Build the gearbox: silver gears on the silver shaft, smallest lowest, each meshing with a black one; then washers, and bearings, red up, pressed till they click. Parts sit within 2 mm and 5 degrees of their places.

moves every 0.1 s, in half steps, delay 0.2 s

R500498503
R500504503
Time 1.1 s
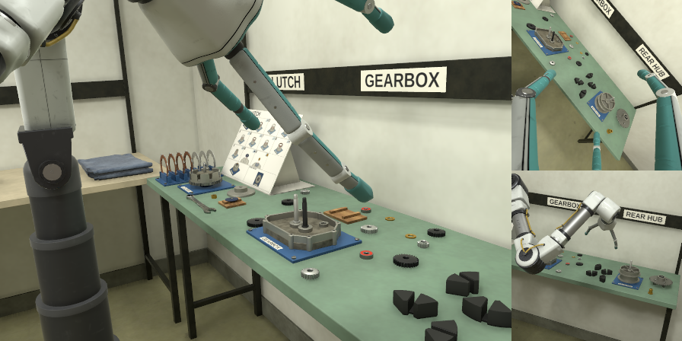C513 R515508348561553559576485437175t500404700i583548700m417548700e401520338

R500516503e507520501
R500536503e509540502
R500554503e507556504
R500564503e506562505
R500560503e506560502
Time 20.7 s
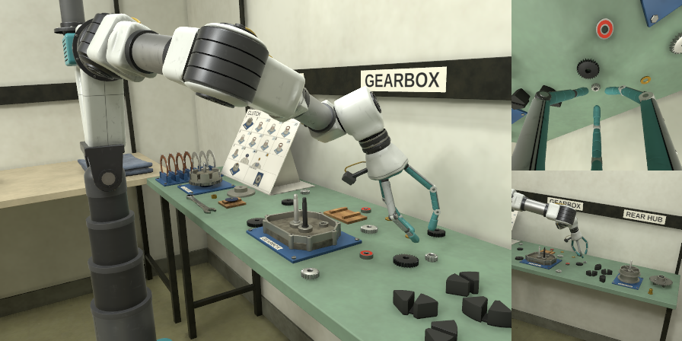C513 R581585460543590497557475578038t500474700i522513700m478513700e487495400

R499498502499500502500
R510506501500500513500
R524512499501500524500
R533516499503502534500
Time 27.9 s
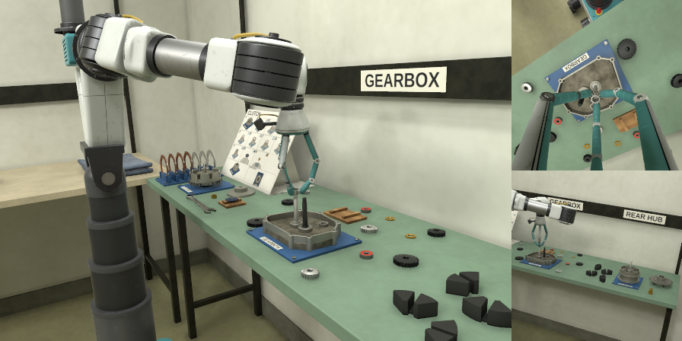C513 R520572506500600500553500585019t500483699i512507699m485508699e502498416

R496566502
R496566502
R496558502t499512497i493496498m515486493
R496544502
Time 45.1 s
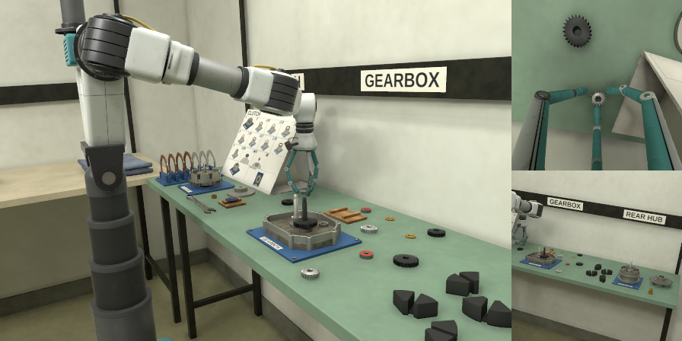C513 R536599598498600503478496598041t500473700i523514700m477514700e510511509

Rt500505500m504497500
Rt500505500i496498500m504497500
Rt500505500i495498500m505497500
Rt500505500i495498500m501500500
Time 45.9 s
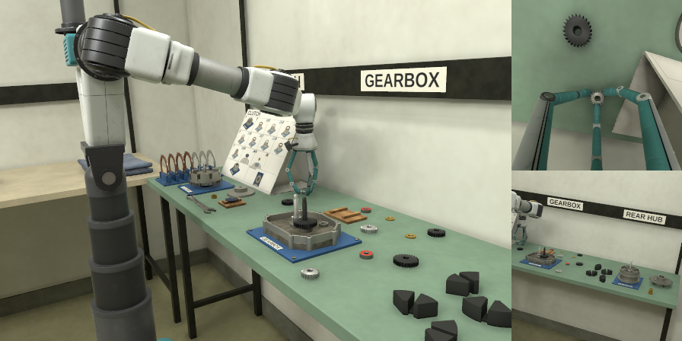C513 R536599598499600503478497598029t500481700i518511700m481511700e509511509

hold
hold
R497480500
R497462500
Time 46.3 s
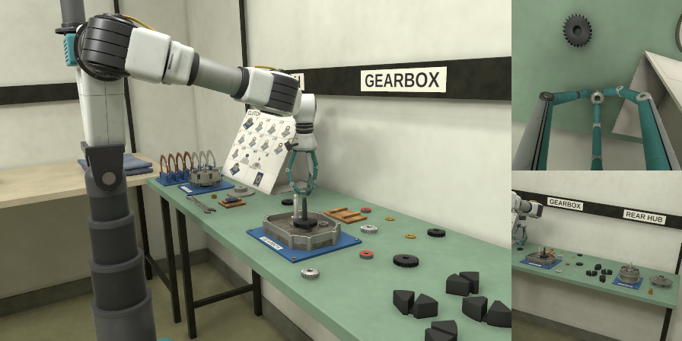C513 R536599598499600503478497598027t500481699i518510699m483510700e509511509

R496432499504502495500e520466480
R495410493506504490500
R491390479514508480500
R486378464519510471500
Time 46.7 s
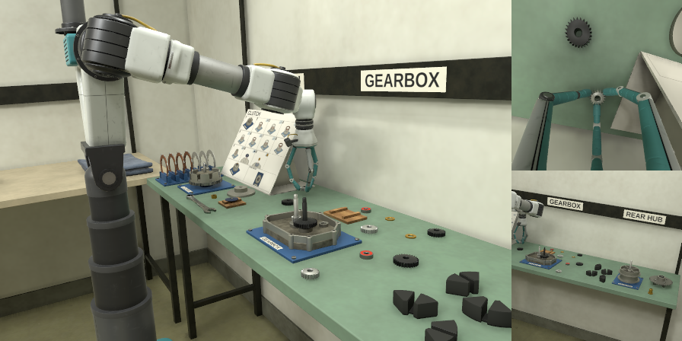C513 R536595598499600504478496598027t500481699i518510699m483510700e511509508

R479384441524514468500
R475396418526516467500
R471420395526518469500
R468438379525518474500
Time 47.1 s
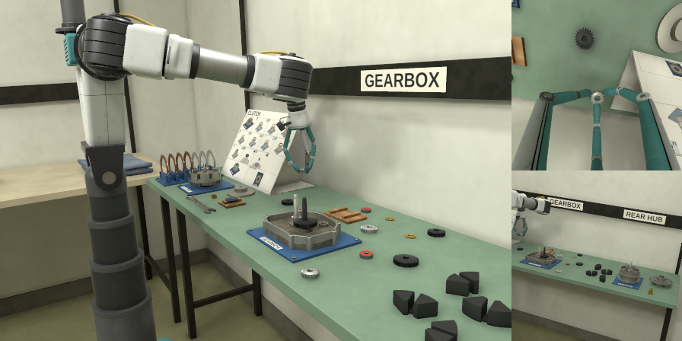C513 R536577594513598513482490598027t500481699i518510699m483510700e517502494

R467460368519518484500e498504347
R468478364512518495500e490498350
R471490361507518501500
R473496362506520505500
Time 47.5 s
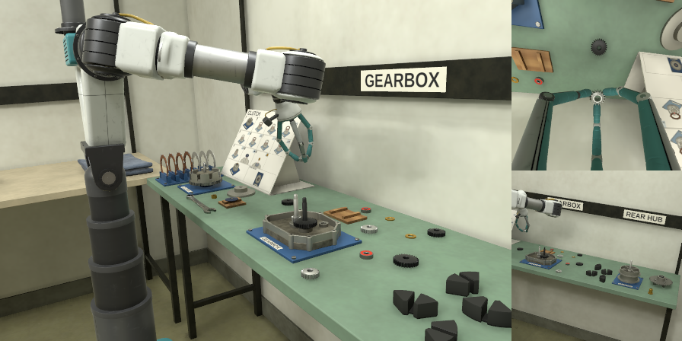C513 R533565576530592524490478597027t500481699i518510699m483510700e520502468

R471498361505520507500
R473496362504520508500
R475496362498518514500t500511497i484492494m515490494
R477496363491518524500
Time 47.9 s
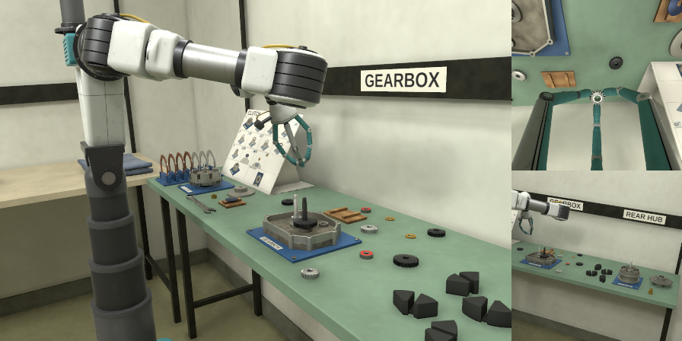C513 R529564554532591525501473596027t500481699i518510699m483510700e516501445

R480496368484518534500
R480496371479516537500
R484498374478514539500e461454428
R482504378478512536500
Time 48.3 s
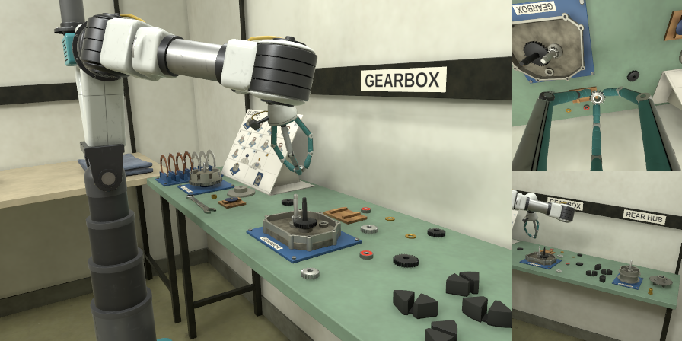C513 R525564531524595519514477596027t500481699i517511699m482510700e508498426

R484520401481510531500
R487532429486508522500
R492530459
hold
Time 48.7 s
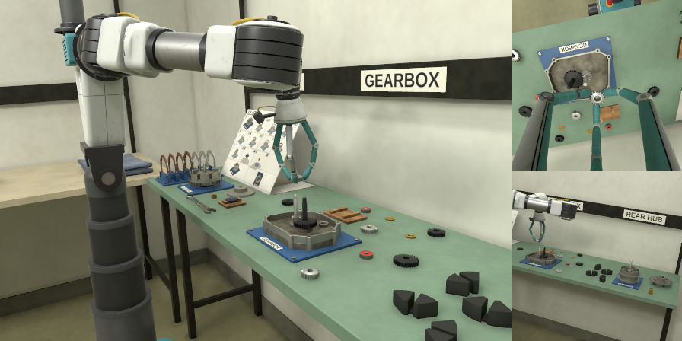C513 R521565510505600507524492597027t500481699i517511699m482509700e502491415

hold
Ri486490495m517491494
hold
hold
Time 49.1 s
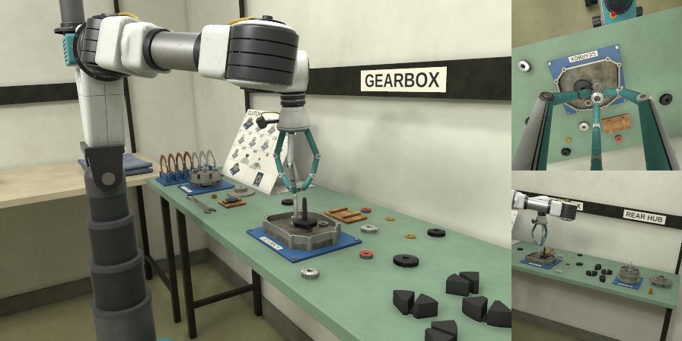C513 R520569504500600504526496596027t500481699i517511699m482509700e500492413

R497502503498498499500
R496510505498496499500
R496528505
R497542503
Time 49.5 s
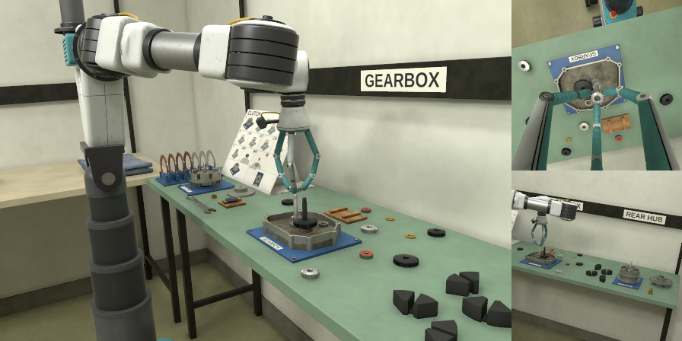C513 R520570504500600504526496596027t500481699i518510699m483510700e500492413

R497558500500498500500
R497566500
R497564500t500511497i484492494m515490494
R497554500
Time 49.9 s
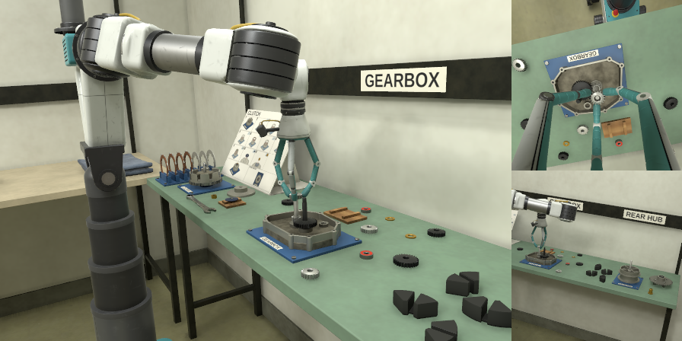C513 R520576505500600503525497597027t500481699i518509699m483510699e501494414

R497534500
hold
R496504502i485489494m516494495
hold
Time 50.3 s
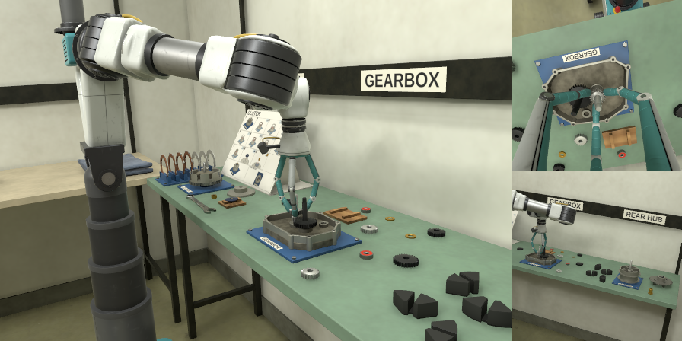C513 R520585505500600503524497597026t500481699i518511699m483508699e501498414

hold
hold
Rt500508498i489491496m512496496
Rt500503499i496497499m504499499
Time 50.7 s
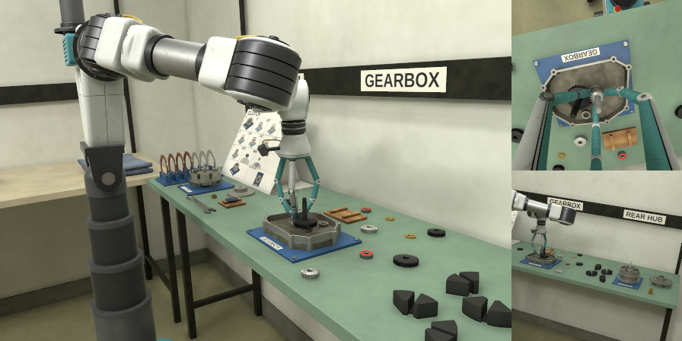C513 R520586505500600503524497597026t500481699i518511699m483508699e500498414

Rt500499500i501500500m499500500
Rt500499500i501501500m499501500
Rt500498500i501501500m499501500
Rt500498500i502501500m499501500
Rt500494500i505502500m495503500
Ri504501500m495504500
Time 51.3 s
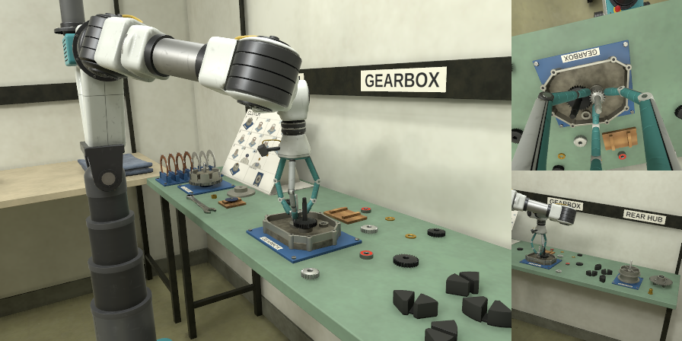C513 R520586505500600503524497597031t500479699i520512700m481509699e500498414

Rt500496500m497504500
hold
Rt500499500
hold
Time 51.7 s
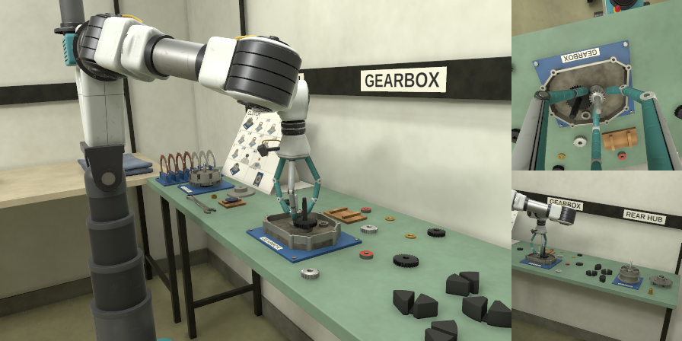C513 R520586505500600503524497597041t500473699i524514700m476513699e500498414

hold
R499468502
R500436500
R504400495500500497500e496456483
R511388483498498496500t500497500i503502500m497502500
R536404460496494489500t500491500i508505500m492504500
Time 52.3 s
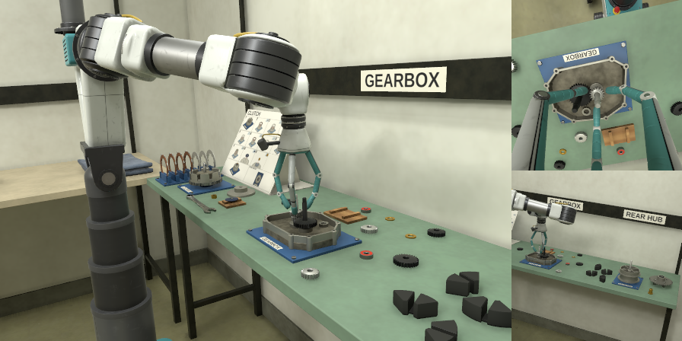C513 R520581505500600503524497597042t500472699i524514700m476514699e500497414

R560434432496490483500t500490500i509505500m491505500
R579466412494486476500m493504500
R588484402493484471500t500497500i503502500
R591494401490482468500
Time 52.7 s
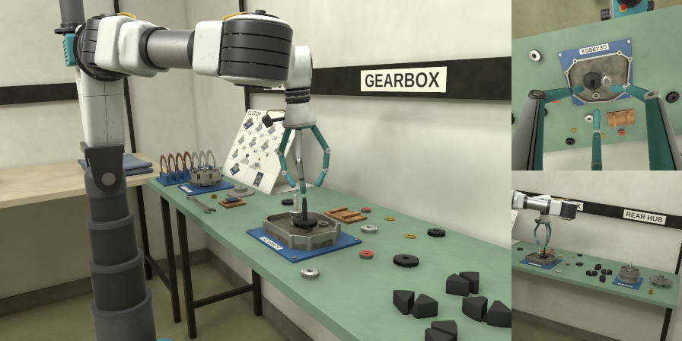C513 R527567498506600502520497598060t500463699i532518700m469518699e498490410

R592498400489482467500
R591498401489480467500
R591500401489480467500
R588512402489480470500
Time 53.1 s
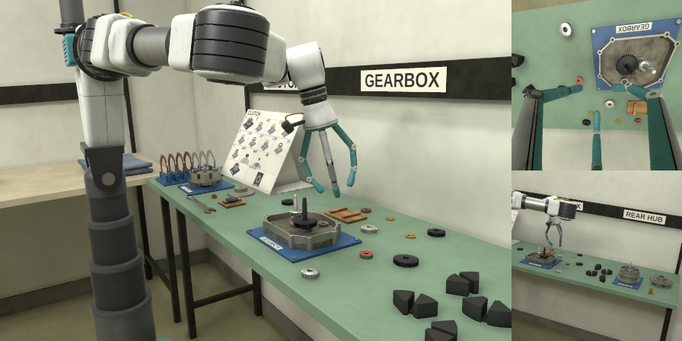C513 R544566481523597499510499599064t500462699i533519700m467519699e489488400

R586528405488482474500
R577556415489484483500
R562582432491486489500
R543594455494488495500
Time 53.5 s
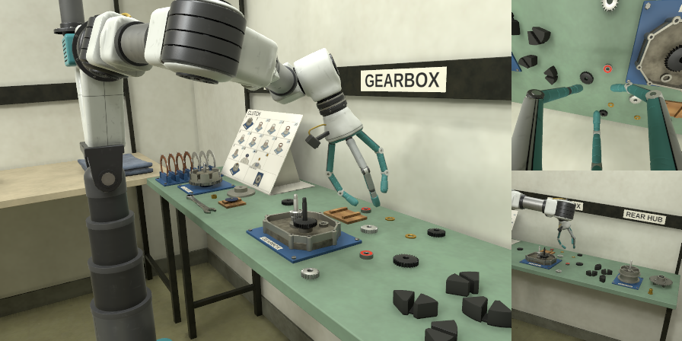C513 R559568465538592496499504600064t500462699i533519700m467519699e481486394

R523592475495492496500
R508564491497494497500
hold
hold
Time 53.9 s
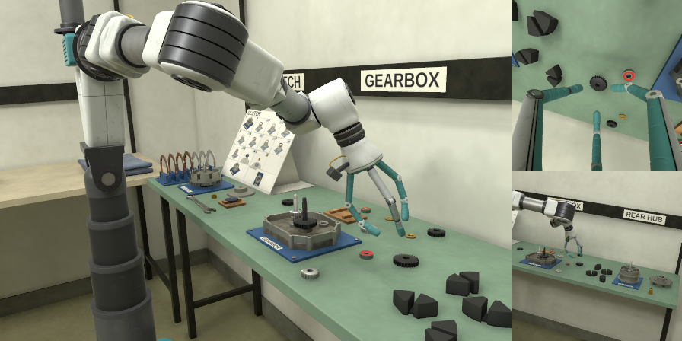C513 R567583457541591495493508599064t500462699i533519700m467519699e481488394

hold
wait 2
R514508499501500514500
R529516496504500529500e540504531
R541524495505500544500
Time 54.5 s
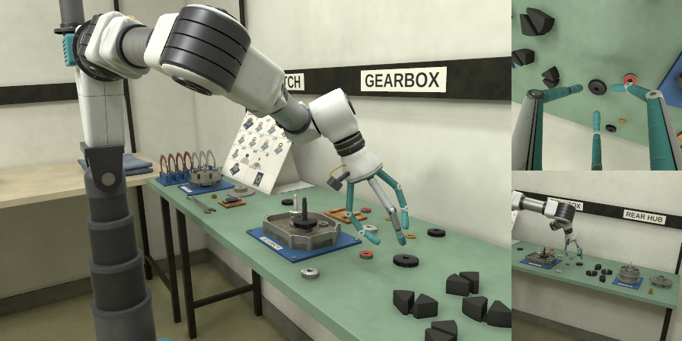C513 R567586457542591495492509599064t500462699i533519700m467519699e481490394

R539526497506500549500
R533530499506500552500
R526534501506500549500
R516540503504500535500
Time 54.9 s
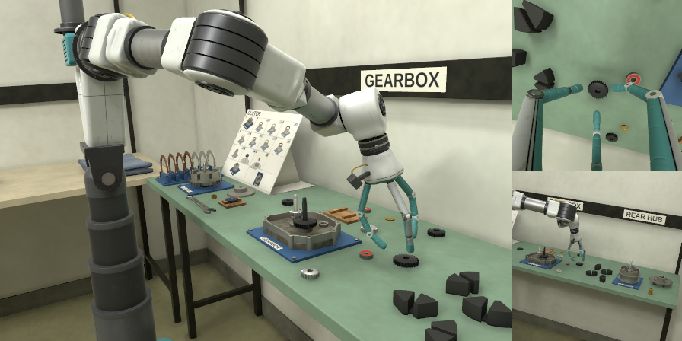C513 R571590456523597497491505599064t500462699i533519700m467519699e489491400

R506542505
R499530502
R494516500
hold
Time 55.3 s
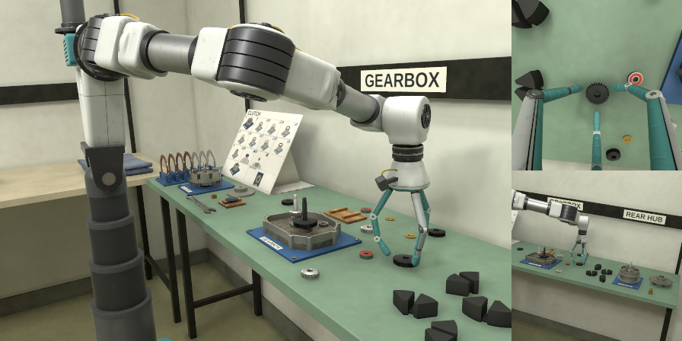C513 R574597457501600500491500600064t500462699i533519700m467519699e498494410

R496500502500500500500t500502500i497498500m502499500
Rt500505500i496497500m504498500
Ri496497500
Rt500505500i495497500m504498500
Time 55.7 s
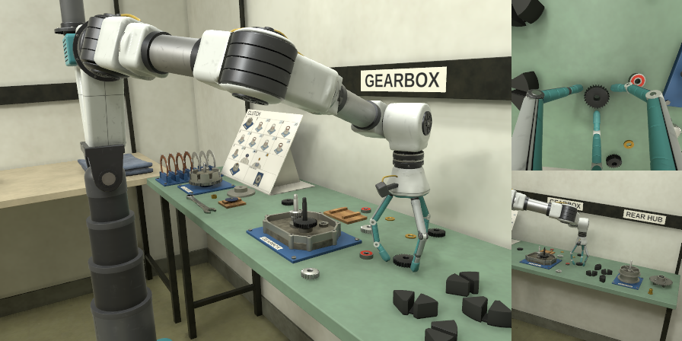C513 R574599457500600500490500600063t500462699i533519700m467519699e499495411

Rt500505500i495498500m504498500
R497496500t500505500i495498500m504498500
Rt500500501i499500500m504497500
Rt500503499i495497498m504497499
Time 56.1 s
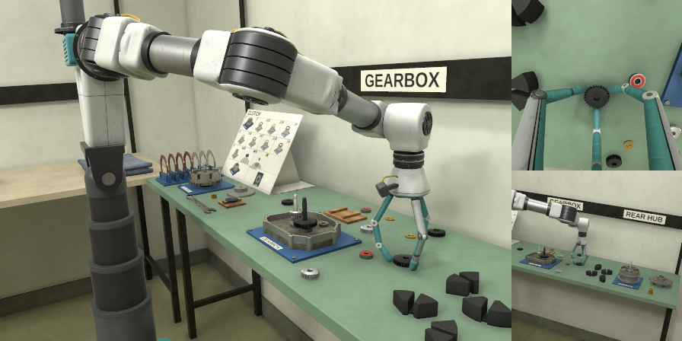C513 R574599457500600500490500600051t500468699i527516700m472517699e499495411

Rt500510497i486491495m514492496
Rt500519494i476486492m522488493
Rt500520495i474486492m525487492
Rt500517495m525488492
